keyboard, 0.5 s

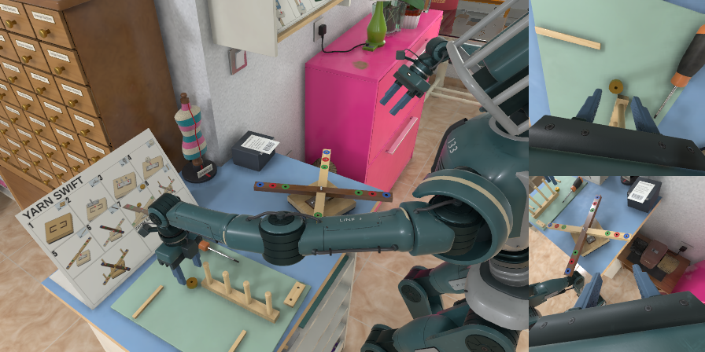R 346 671 1119, -62 77 -15, -24 0 97, 55. L -241 843 651, 9 99 -5, 51 0 86, 52. Base. Camera 909, -4 64 77, 100 6 0

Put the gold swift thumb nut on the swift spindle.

L> a1 s1
